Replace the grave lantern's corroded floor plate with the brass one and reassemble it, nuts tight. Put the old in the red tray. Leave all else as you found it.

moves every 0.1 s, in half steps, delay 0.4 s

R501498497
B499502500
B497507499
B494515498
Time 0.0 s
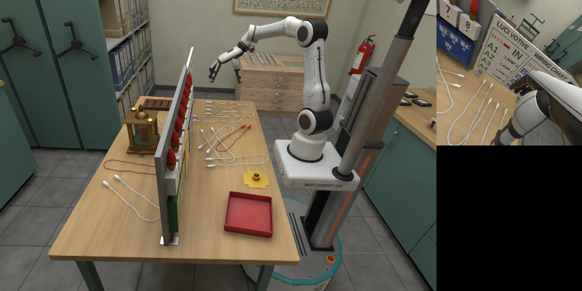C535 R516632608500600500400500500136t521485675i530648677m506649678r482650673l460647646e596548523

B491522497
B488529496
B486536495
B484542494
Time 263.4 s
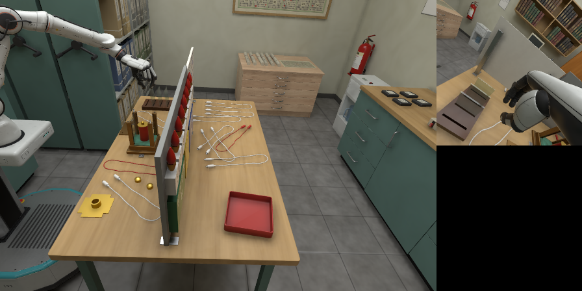C535 R403642596519598499598481503024t521544677i533589678m509589678r486557594l470555585e289552524

R503472393500502507500
R502476396498502508500
R502482396498502508500
R503490393500502507500
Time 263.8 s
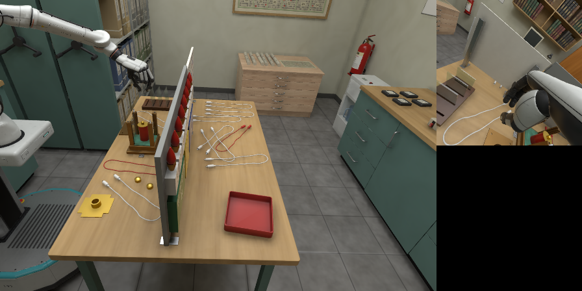C535 R403636573514599500599486502024t521544677i533589678m509589678r486557594l470555585e283546511

R503496393500502507500
R502504396500502507500
R500512397500502507500
R501518394499502505500
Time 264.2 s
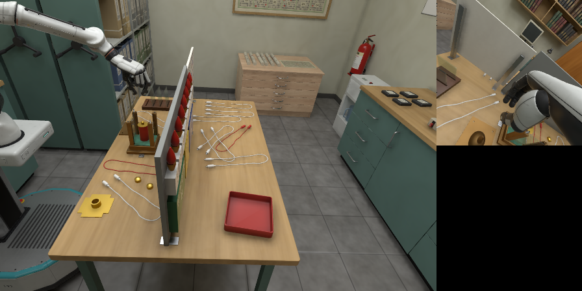C535 R404632550509600500600491501024t521544677i533589678m509589678r486557594l470555585e277543502

R503522397499502505500
R502522415499502505500
R500516439
R498508466498500501500
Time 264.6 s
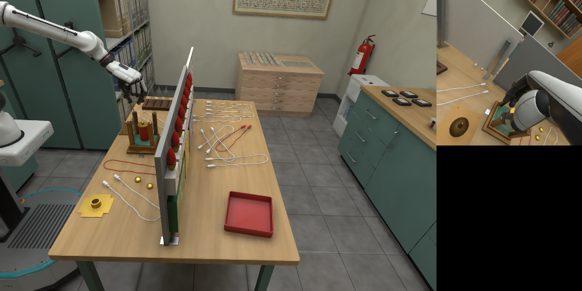C535 R404634528504600501600496501024t521544677i533589678m509589678r486557594l470555585e273542496

R497502488498500501500
hold
hold
R499498498
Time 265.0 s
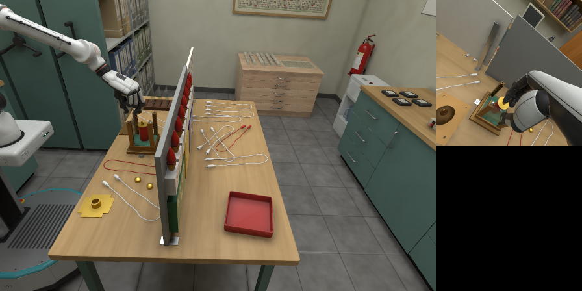C535 R404638511501600501600499500024t521544677i533589678m509589678r486557594l470555585e274542494

hold
R499502498
R497510499
R497522499
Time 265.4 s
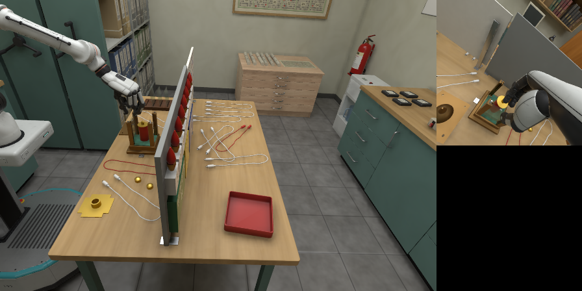C535 R404639511500600500600500500024t521544677i533589678m509589678r486557594l470555585e274542494

R499538498
R499546498
R499540498
R499524498
R497510499
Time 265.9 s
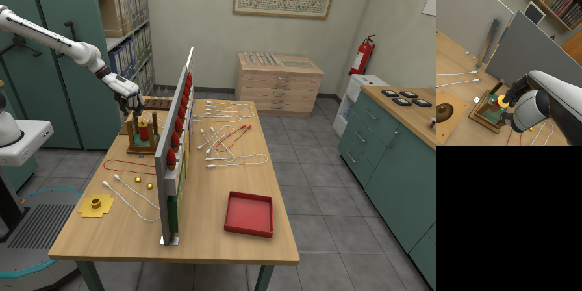C535 R404641510500600500600500500024t521544677i533589678m509589678r486557594l470555585e275542494

R497502499
hold
Rt500504500i500498500m500497500
Rt500505500i500496500m500495500
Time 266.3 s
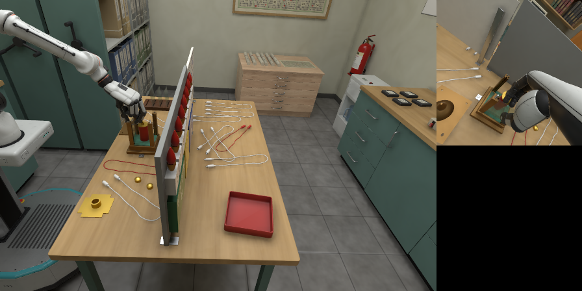C535 R405650510500600500600500500024t521544677i533589678m509589678r486557594l470555585e278543494

Rt500505500m500495500
Rt500504500i500496500m500495500
Rt500504500i500496500m500495500
Rt500504500i500496500m500495500
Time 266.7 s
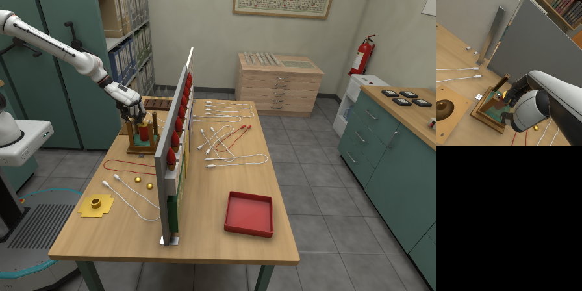C535 R405650510500600500600500500021t521546677i533588678m509587678r486557594l470555585e278543494

Rt500504500i500496500m500495500
Rt500504500i500496500m500495500
Rt500504500i500496500m500495500
Rt500499500i500496500m500499499
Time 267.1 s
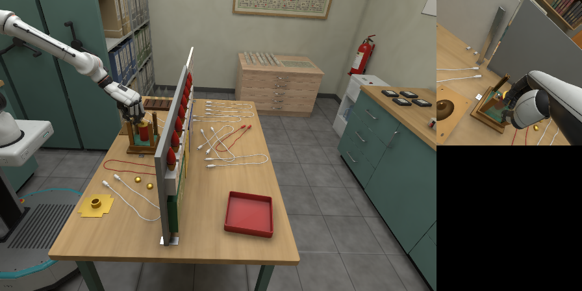C535 R405650510500600500600500500009t521551677i533583678m509581678r486557594l470555585e278543494

Rt500499500i500496500m500500499
Rt500503499i500500499m500497499
Rt501510497i500499499m500494498r500501498l500500498
Rt501516495i499496498m500492497r500500496l501500496
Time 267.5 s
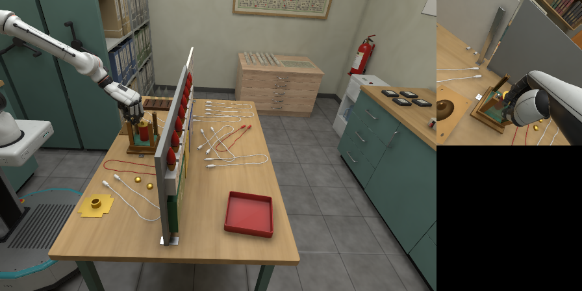C535 R405650510500600500600500500002t522554677i533578678m509577679r486557594l470555585e278543494

Rt501517495i498494498m499492496r500500496
Rm499491496r500500496l501501496
Rt501515495r500500496l501501496
Ri499494498r500500496
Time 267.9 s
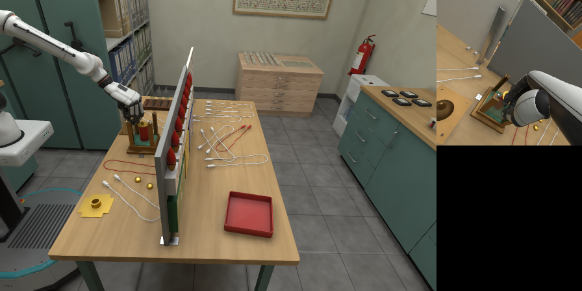C535 R405650510500600500600500500000t522555677i534577678m509576678r486557593l470555584e278543494

Rr500501496l500501497
R499494498r500501496l500501497
R499478498
R499456498r500501496l500501497
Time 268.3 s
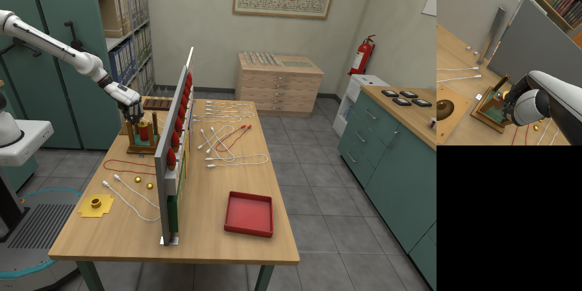C535 R404650510500600500600500500000t521556677i533577677m509576678r486557588l470556578e278543494

R499428498
R500406500
R500394500r499502498l500501499
R500392500
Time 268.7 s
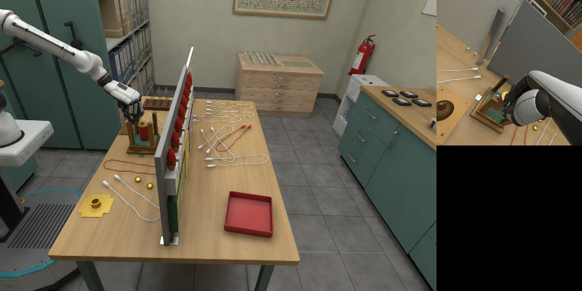C535 R405647510500600500600500500000t521556677i533576678m509576678r486558583l470557575e277543494

R498394501
R496404512r500502499
R490430537
R482460563
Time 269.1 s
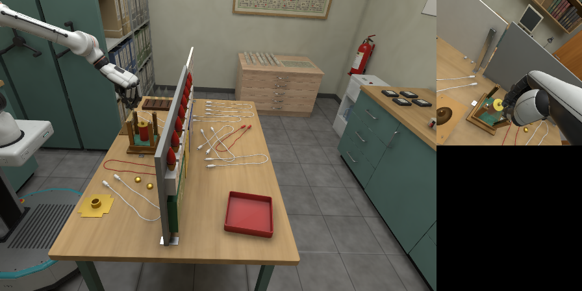C535 R405627510501600500600499500000t521556677i533576678m509576679r486559580l469559573e271541494

R477484585
R474498596499498498500
R472508599500498496500
R471514598500498493500
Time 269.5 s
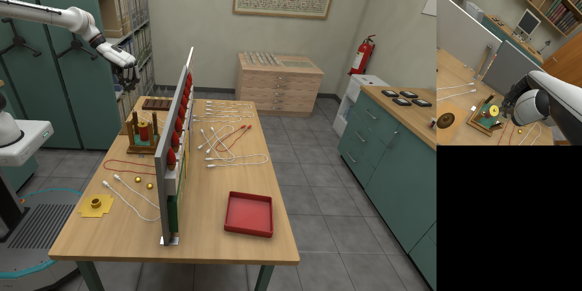C535 R403610516501600500600499500000t522556677i533577678m509575678r486561579l469559572e268541494

R469520594501498490500
R469526592502498487500
R471534590502500485500
R469540592500500481500
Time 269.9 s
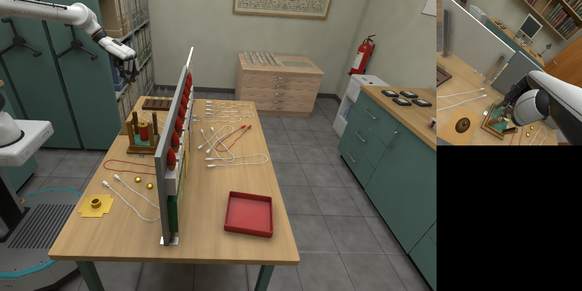C535 R398610537503600499600497500000t522556677i533577678m509575678r486561579l469559572e267541495

R470546589501498478500
R469548587500498477500
R469550587500498477500
R469552587500498474500
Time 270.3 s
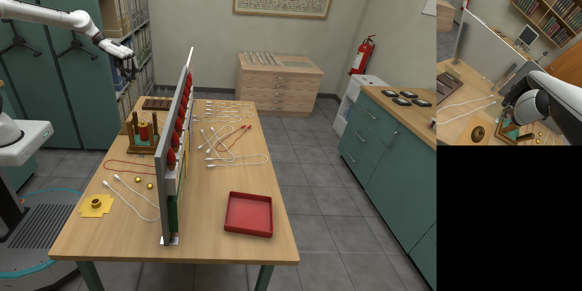C535 R392617558514599498599486500000t522556677i533577678m509575678r486561579l469559572e266541497

R471552586500498474500
R471550586500500477500
R471550586500500477500
R471552586499498475500
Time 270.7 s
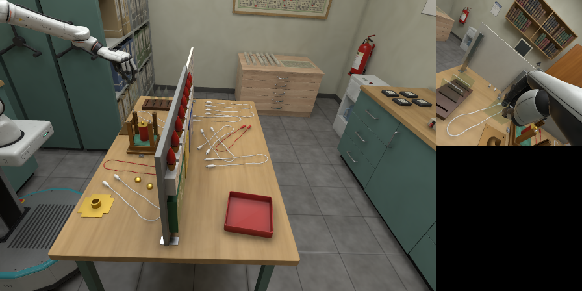C535 R387628578531595497595469502000t522556677i533577678m509575678r486561579l469559572e268541502

R473552587499498475500
R475552586502500476500
R474552584500500477500
R474550579500498477500
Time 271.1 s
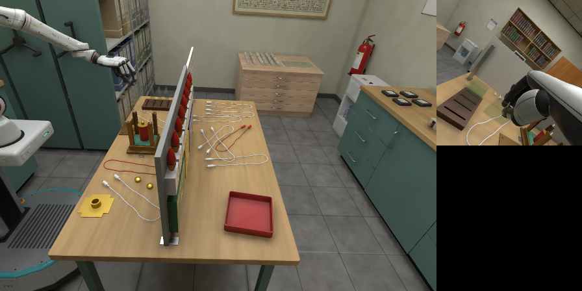C535 R381639597549587496587451502000t522556677i533577678m509575678r486561579l469559572e274545516

R480536559500498481500
R487524536500498488500
R495508515
hold
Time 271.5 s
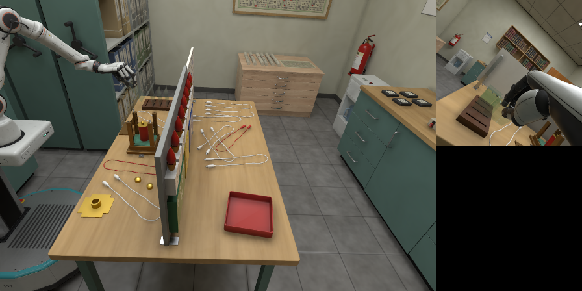C535 R376650617564577495577436503000t522556677i533577678m509575678r486561579l469559572e278555537

hold
hold
R508510498499498503500
R515522498496498505500
